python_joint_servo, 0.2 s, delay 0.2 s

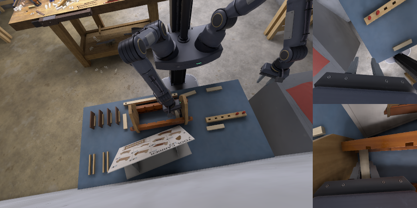R joints 11 56 2 109 -23 5 13, 456 -145 27, 17 31 -94, 0 -95 -31, 25. L joints 22 25 3 105 -28 47 -35, 421 359 191, 0 0 -100, -58 -82 0, 38. Torso joints 590. Base. Camera 794 -241 947, -43 -3 -90, 15 98 -10
right.servo_j([0.187, 0.975, 0.040, 1.909, -0.394, 0.087, 0.222])
right.gripper.move(0.025)
left.servo_j([0.387, 0.439, 0.056, 1.832, -0.495, 0.816, -0.619])
left.gripper.move(0.038)
torso.move(0.590)
base.move(0.000, 0.000, 0.000)

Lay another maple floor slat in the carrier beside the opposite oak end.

right.servo_j([0.188, 0.955, 0.044, 1.920, -0.393, 0.096, 0.222])
right.gripper.move(0.038)
